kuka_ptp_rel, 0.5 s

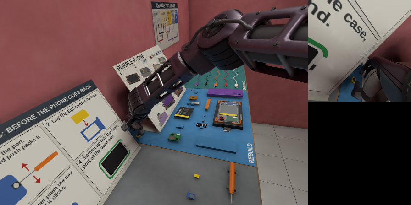R joints 9 94 -52 66 63 -34 64, 272 -713 820, -19 -9 -98, 45 -90 0, 12, tips 14 22 90, 15 57 92, 6 37 62, -8 33 55, -18 33 49. Torso joints 637. Base. Camera 309 -186 1201, -19 -87 -45, -95 27 -12

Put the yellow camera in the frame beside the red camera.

PTP_REL {A1 -0.12, A2 -2.62, A3 0.02, A4 -2.32, A5 -1.54, A6 0.48, A7 0.58}
